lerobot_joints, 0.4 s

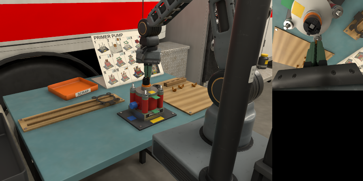R joints -7 11 117 0 52 -133, 441 47 159, 0 0 -100, 65 76 0, 3. Torso joints 509. Base. Camera -316 539 466, 80 -46 -39, -49 -87 1
{"j1.pos": -7.0, "j2.pos": 11.0, "j3.pos": 116.9, "j4.pos": 0.1, "j5.pos": 51.9, "j6.pos": -132.7, "grip.pos": 3, "t1.pos": 509.0, "forward.pos": 0.0, "left.pos": 0.0, "turn_left.pos": 0.0}

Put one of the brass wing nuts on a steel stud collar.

{"j1.pos": -7.0, "j2.pos": 12.2, "j3.pos": 117.8, "j4.pos": 0.0, "j5.pos": 49.6, "j6.pos": -121.6, "grip.pos": 0, "t1.pos": 509.0, "forward.pos": 0.0, "left.pos": 0.0, "turn_left.pos": 0.0}
